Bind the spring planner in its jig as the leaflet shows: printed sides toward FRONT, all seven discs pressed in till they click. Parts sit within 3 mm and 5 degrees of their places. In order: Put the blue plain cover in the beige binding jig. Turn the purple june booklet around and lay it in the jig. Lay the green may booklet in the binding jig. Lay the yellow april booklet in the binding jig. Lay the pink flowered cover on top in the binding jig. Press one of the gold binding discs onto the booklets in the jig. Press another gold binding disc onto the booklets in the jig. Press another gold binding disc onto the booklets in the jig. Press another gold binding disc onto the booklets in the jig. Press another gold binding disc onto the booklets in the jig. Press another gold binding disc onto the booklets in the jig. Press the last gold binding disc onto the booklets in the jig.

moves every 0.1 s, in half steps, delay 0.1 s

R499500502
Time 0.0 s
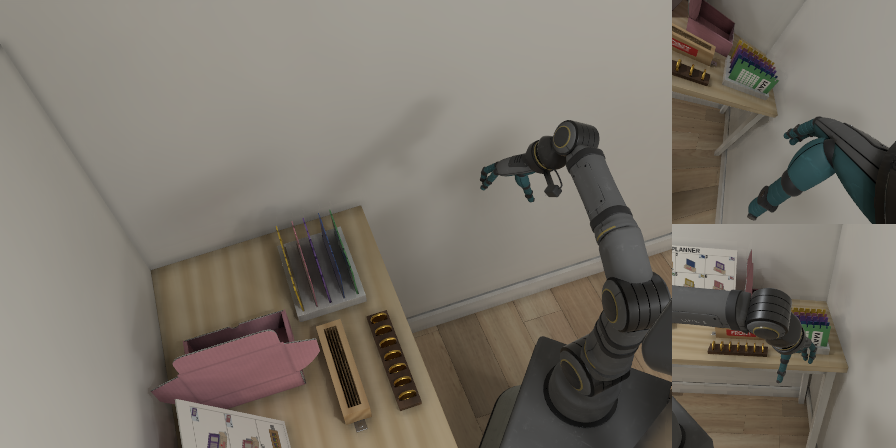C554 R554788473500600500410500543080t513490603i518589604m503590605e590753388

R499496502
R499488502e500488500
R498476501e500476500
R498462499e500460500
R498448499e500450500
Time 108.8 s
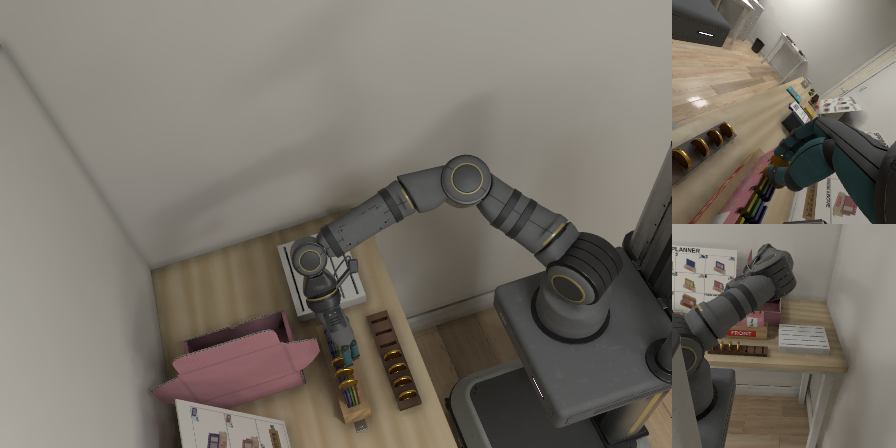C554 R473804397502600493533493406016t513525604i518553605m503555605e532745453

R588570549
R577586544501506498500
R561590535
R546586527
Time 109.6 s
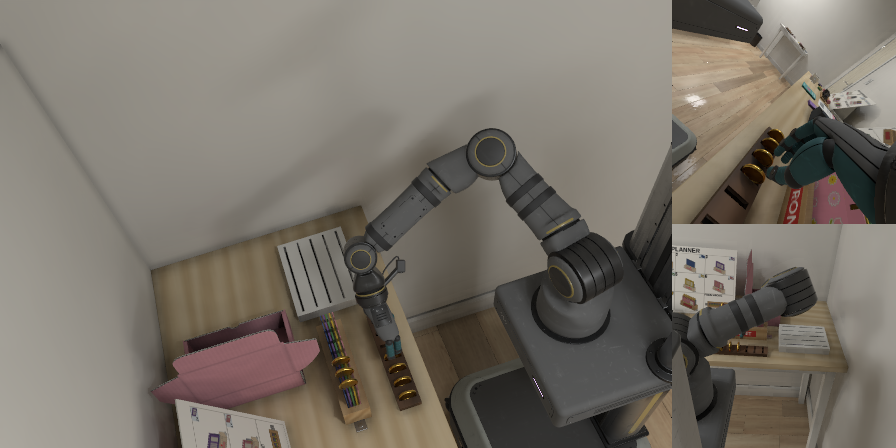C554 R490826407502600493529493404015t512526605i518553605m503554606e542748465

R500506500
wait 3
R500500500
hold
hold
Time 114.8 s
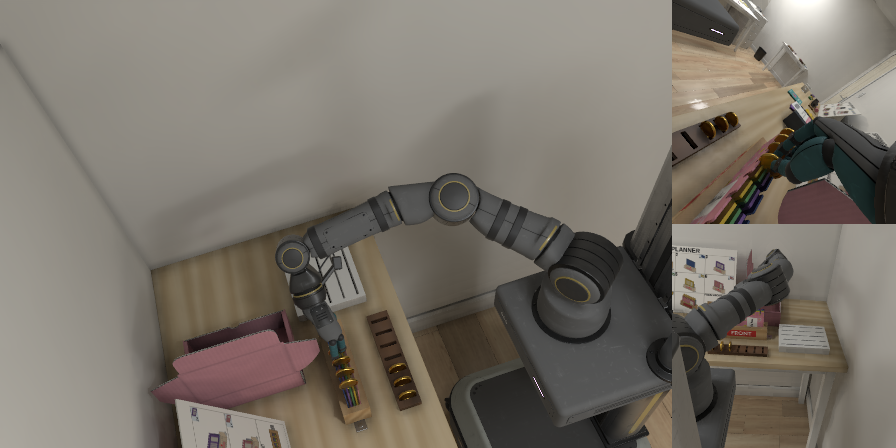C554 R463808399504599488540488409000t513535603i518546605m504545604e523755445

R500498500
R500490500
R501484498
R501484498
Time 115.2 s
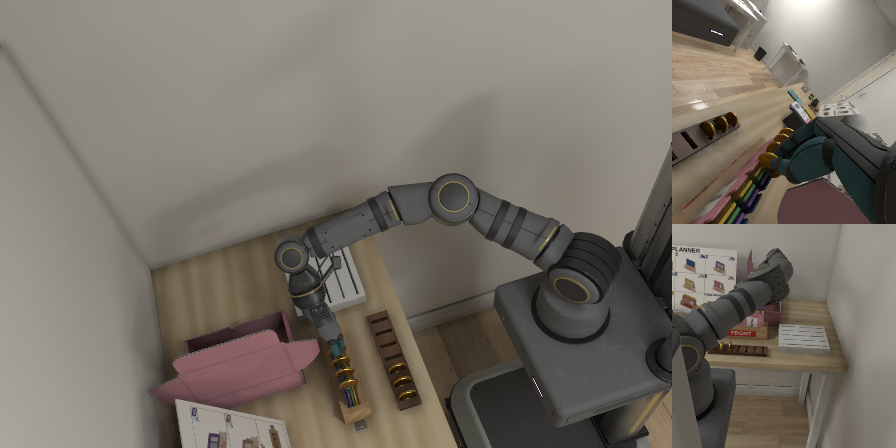C554 R463807399505599489540488409000t514535603i518546605m506545604e523755445

hold
R500492500
hold
hold
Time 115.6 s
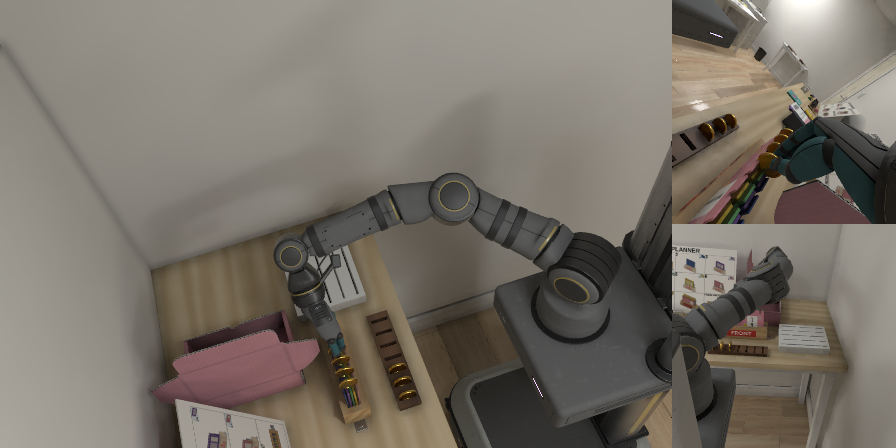C554 R463806399505599489540488409000t514535603i518546605m506545604e523754445

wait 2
R500504500
R500510500t503526486i498481491m499490495
R500512500t501509497i499493498m499497499
R500512500t500499500i500501500m500501500
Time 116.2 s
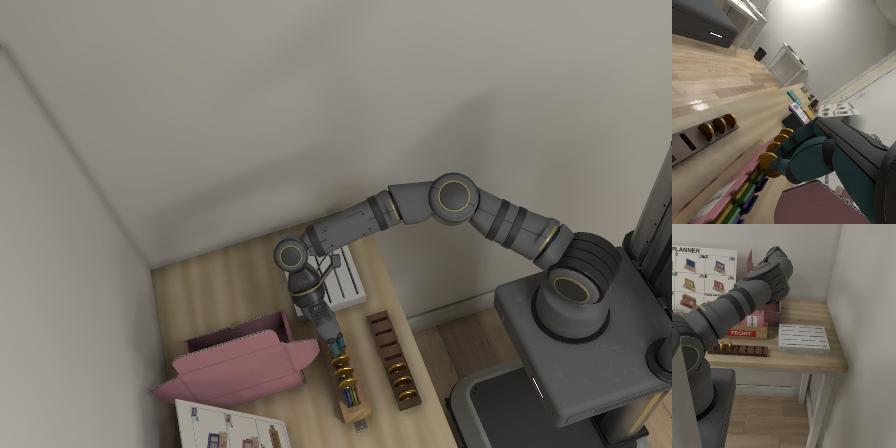C554 R463806399505599489540488409000t515535603i518547605m506546605e523754445

Rm500501500
Rt500499499i500502499m501502499
Rt500499500
R500498500t499498500i500503500m500503500
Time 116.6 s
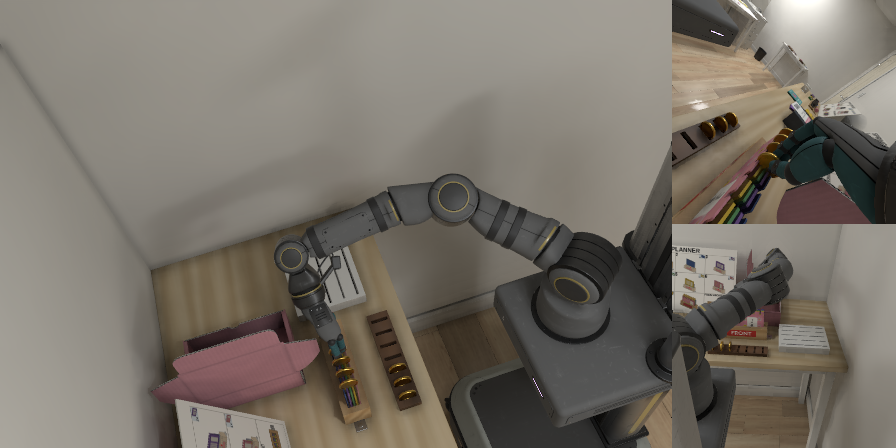C554 R463807399505599489540488409003t515532603i518549605m506547604e523755445

R504482499t499494500i500505500m500507501
R515466500502502501500t498494500i500504500m498508501
R545468502504510501500i500502500m498508501
R578484503506518502500t499498501m498501501
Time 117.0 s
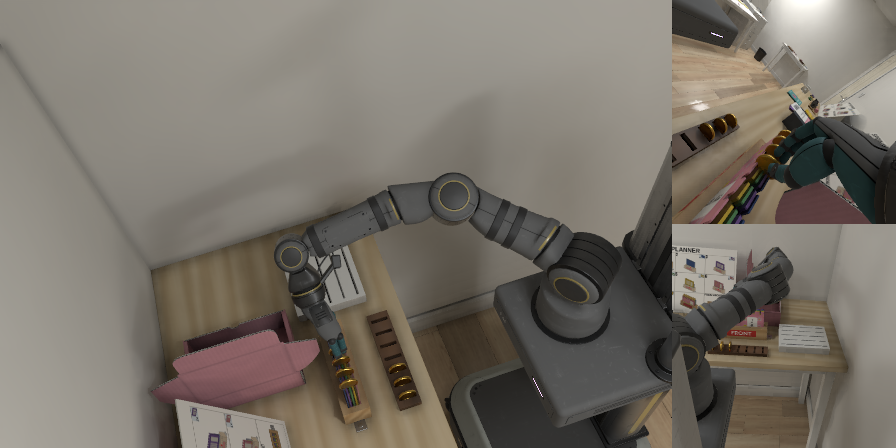C554 R463805399505599489540488409012t514528604i518553605m506552605e523754446

R605516504508520502500e588434574
R613544502508518502500e588446566
R606572500e571468553
R592588498
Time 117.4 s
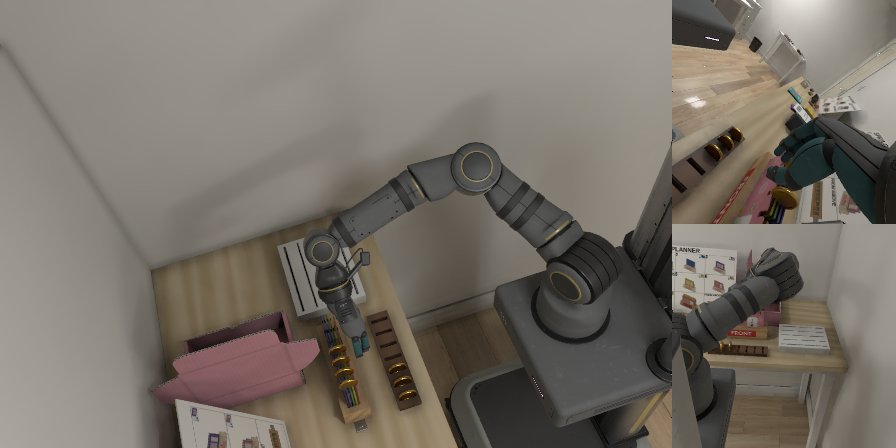C554 R479807400502600493531493405015t513526604i518553605m504554606e538743458

R573592499
R554586498500502500500
R536570497
R521554498
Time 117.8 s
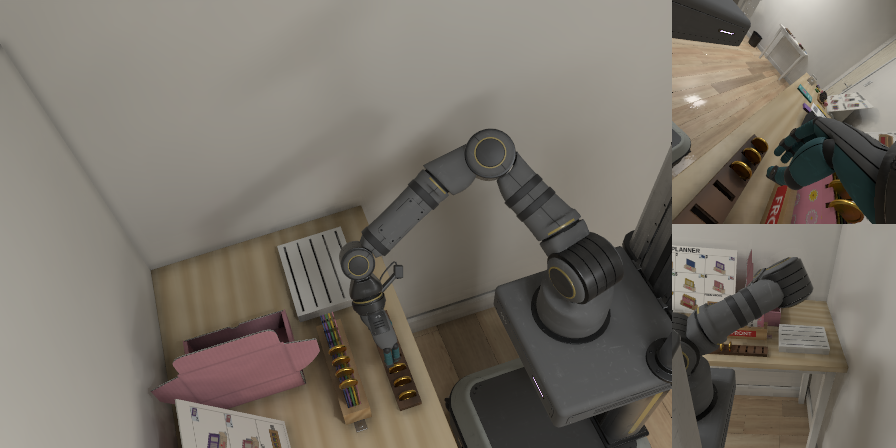C554 R489820399502600493529493405015t513526604i518553605m504554606e541744462

R509532498
hold
R500506500
hold
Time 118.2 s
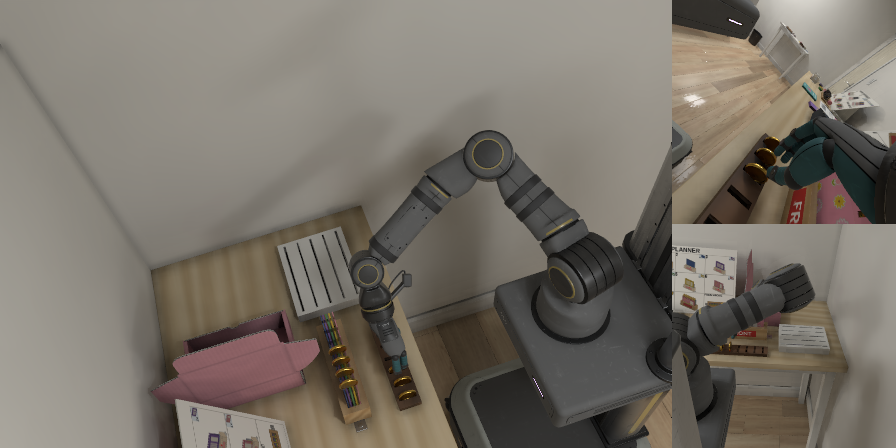C554 R492826399502600493529493404015t513526604i518553605m504554606e541747463

R500502500
hold
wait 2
R500514500
R500530500
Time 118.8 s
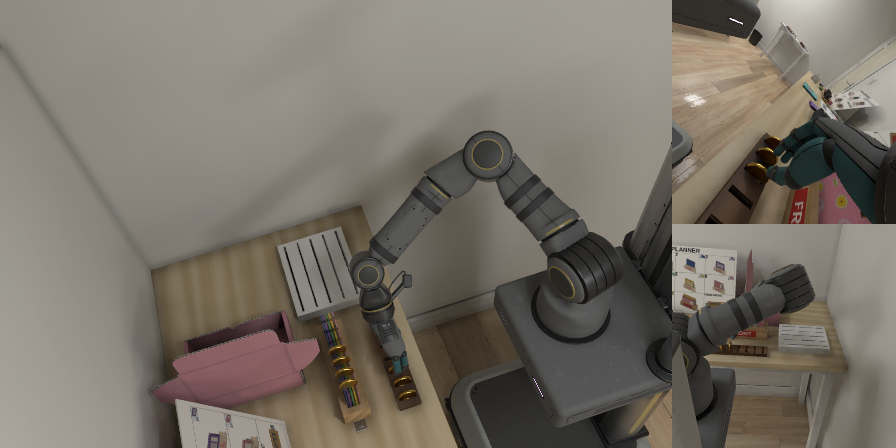C554 R492827399502600493529493404015t513526604i518553605m504554606e541747463

R500540500
R500538500t500503500i500498500m500496499
R499528502t500505500i500496500m500494499
R499516502t500505500
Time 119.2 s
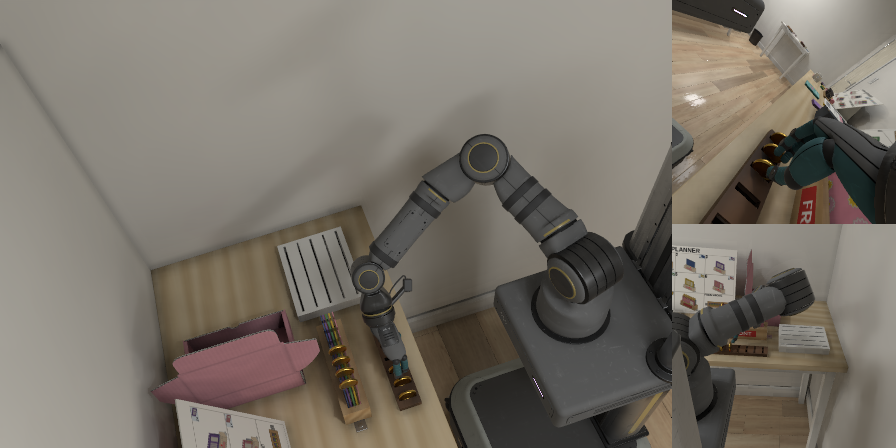C554 R492832399502600493529493404012t513527605i518552605m504552605e539750463

Rt500505500i500496500m500495500
Rt500505500i500496500m500496500
Rt500505500i500496500m500496500
Rt500499500i500496500m500501500
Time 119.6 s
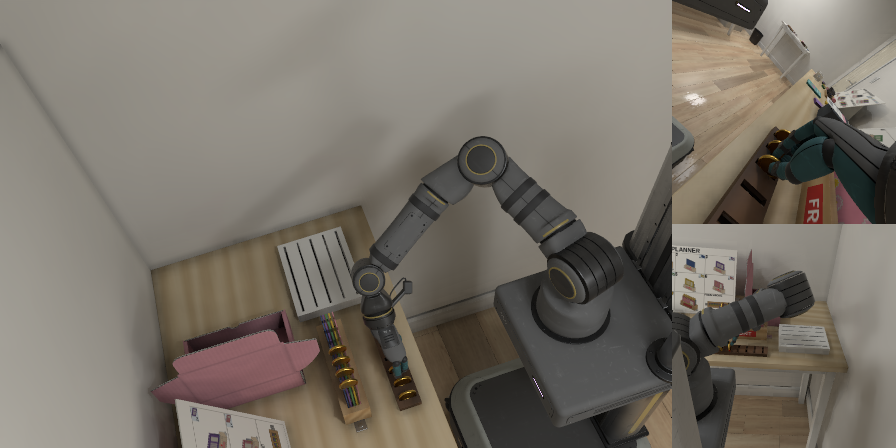C554 R492834399502600493529493404003t513532605i518548605m504547605e539751463

Rt500508497i499496499m500498499
R498498499t502523490i499488494m500493496
R496478499t505535480i498480489m501488494
R492450500498500499500t506537477i498477487m501486493
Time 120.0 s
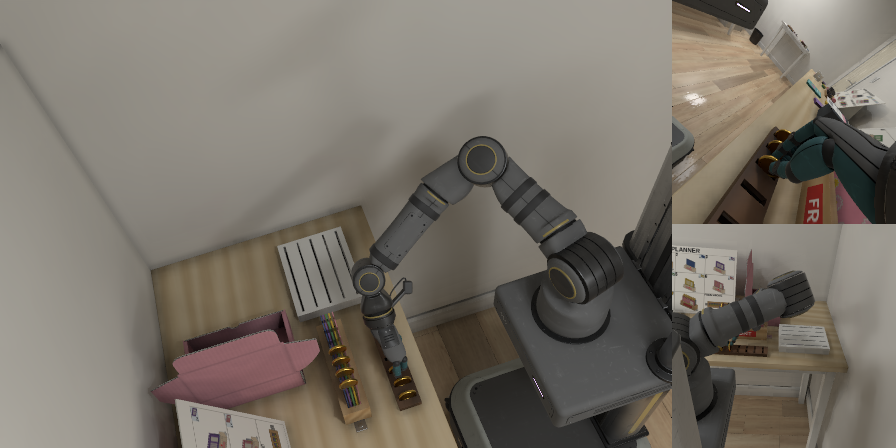C554 R492834399502600493529493404000t513534604i518546605m503546605e539751463

R478416504t506535477m500486492
R463392506497500497500i498477487e508460486
R447376510495500496500t506534478
R437372510t505534478
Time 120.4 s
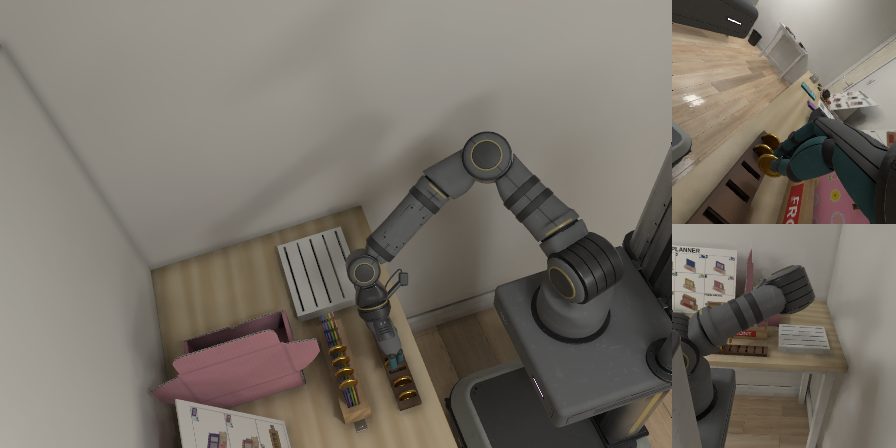C554 R489823400502600493528492404000t513535604i518546605m505546605e540747462

R420382513494500498500
R404398517
R393430518496500499500
R393462518
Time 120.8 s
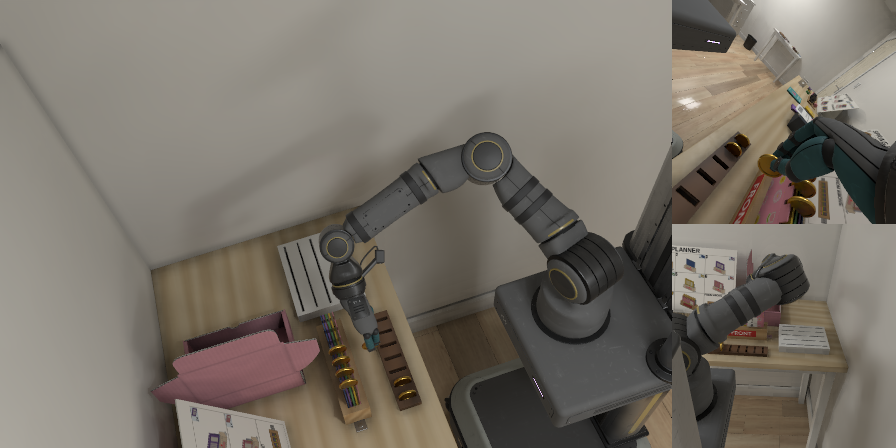C554 R478805402503599490528490405000t513535604i518546605m506546605e537744458

R415494514
R441514511
R467516506
R485512502
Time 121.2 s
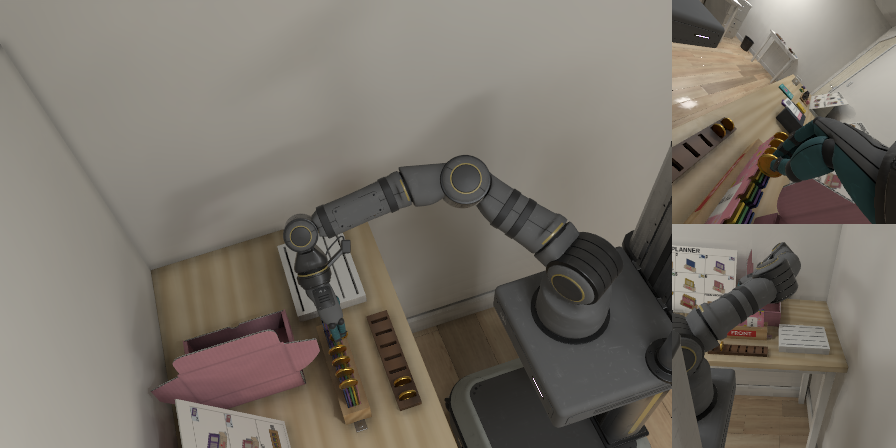C554 R463801404504599489529488405000t513535604i518546605m506546605e527751449

R494504500
hold
Ri498477486m498485491
hold
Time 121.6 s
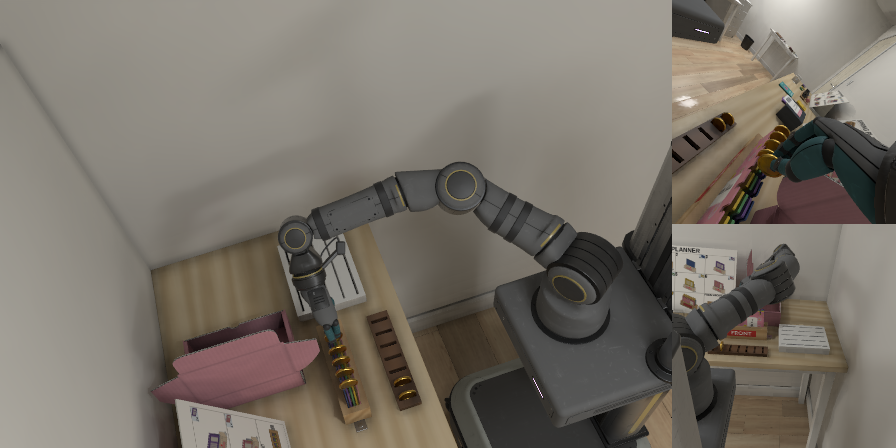C554 R462802405503599489528488405000t513535604i518546605m506546605e526751449

hold
R498504501500492500500
R495508503502488501500
R496514501502488501500
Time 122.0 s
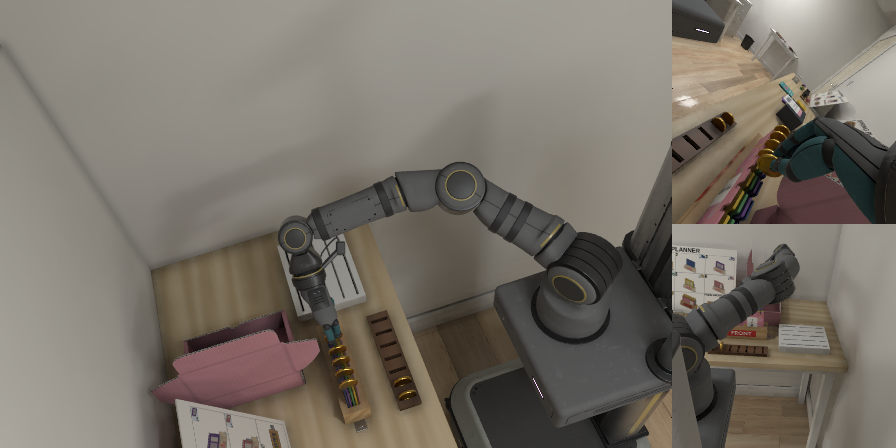C554 R462802405504599489530489405000t513535604i518546605m505546605e525752448

R498516501
R500518500
R500518500
R500520500
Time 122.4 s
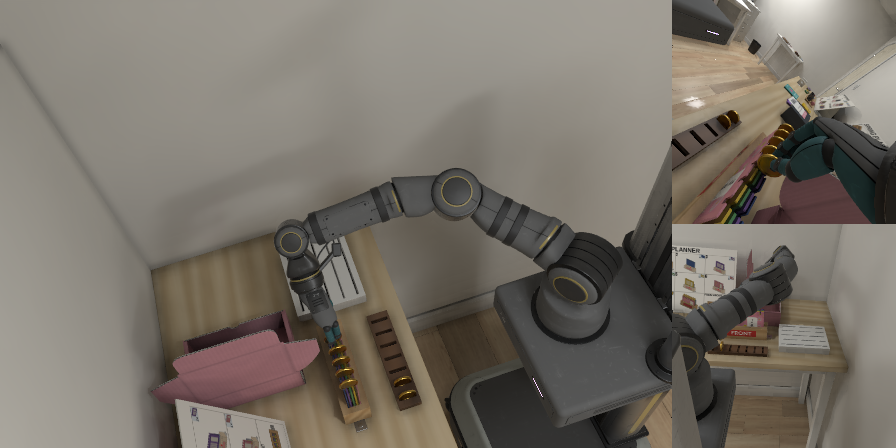C554 R461805405504599490534489407000t513535604i518546605m505546605e524754447

R500522500
R500526500
R500526500
R500524500
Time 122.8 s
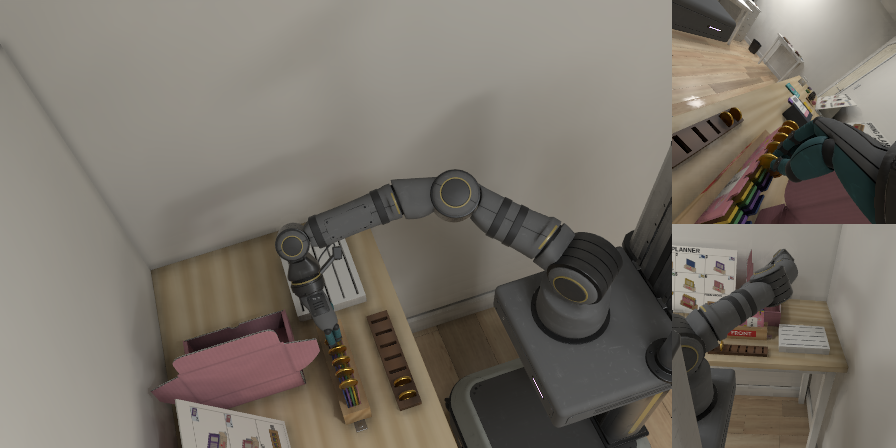C554 R461808405504599490534489407000t513535604i518546605m505546605e524755447

Rt505535477i498477487m499487493
R498512499
R498500499
R498490499
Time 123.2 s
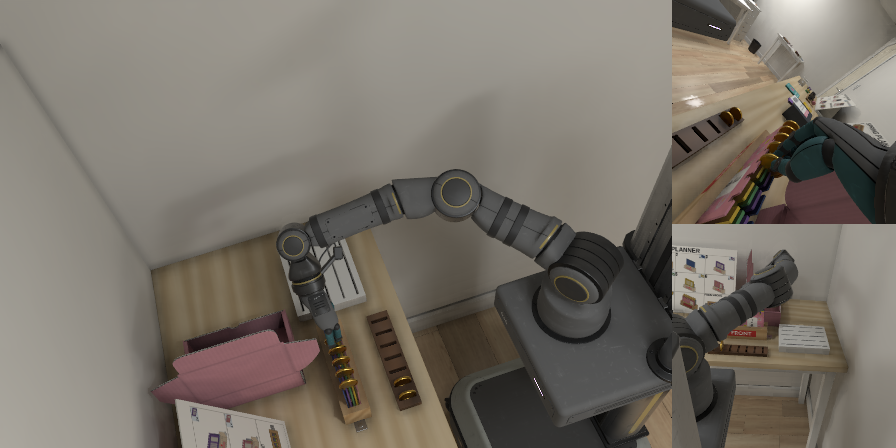C554 R461808405503599490534489407000t512535604i517546605m502546605e524755447

R499486498
R499484498
hold
hold
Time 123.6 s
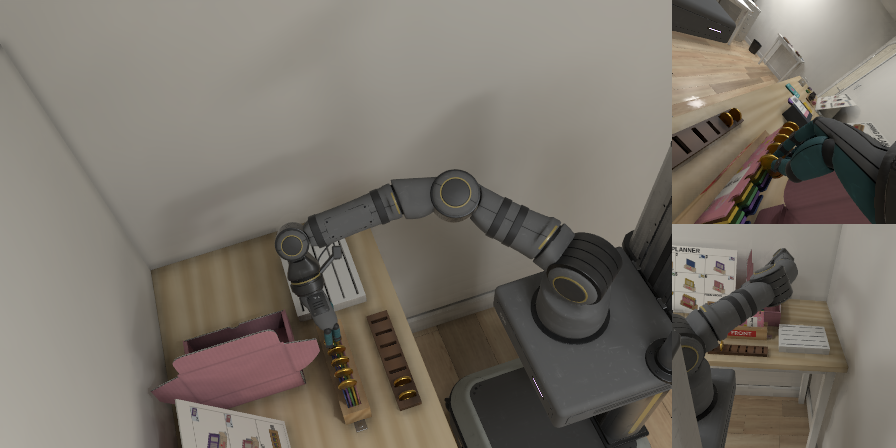C554 R461807405504599490534489407000t512535604i517546605m501546605e524755447

hold
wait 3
R500504500
R502508501t504527485i499482491m503489494
R502512501t501510496i500494497m501496498
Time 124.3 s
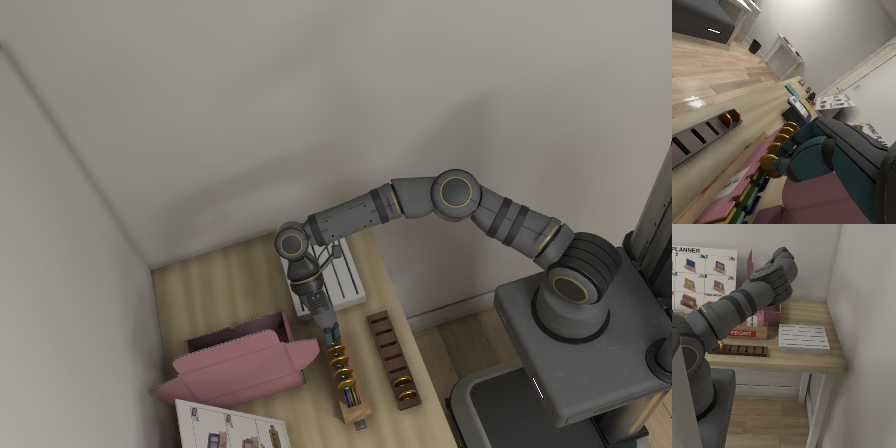C554 R461806405504599490534489407000t512535604i517546605m502546605e524754447

R502512501t500499500i500501500m499500500
Rt500499500i499501500m499501500
Rt500499500i499502500m499502500
Rt500499500i500502500m499503500
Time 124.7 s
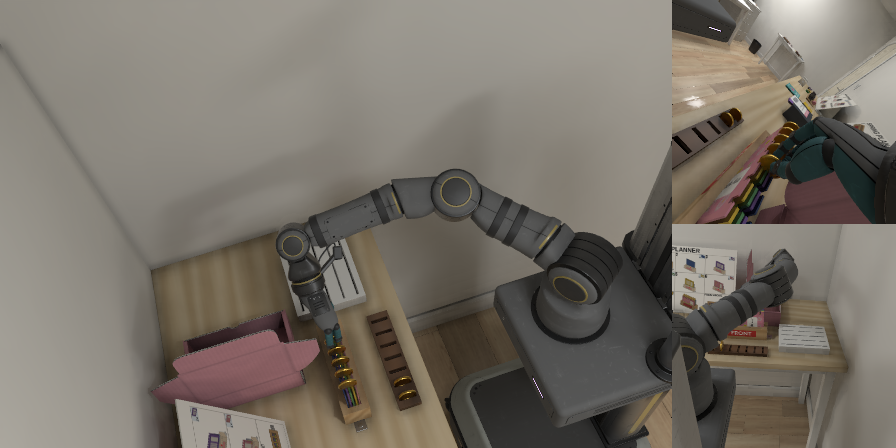C554 R461807405504599490534489407003t512532604i517549605m501548605e524755448

R500498500t500498500i500503500m499503500
R507480498t500493500i500505500m500507500
R518464495i500504500m501507500e516468509
R550466485502504501500i500502500m502504500
R585484471504508501500t501498500m502500500
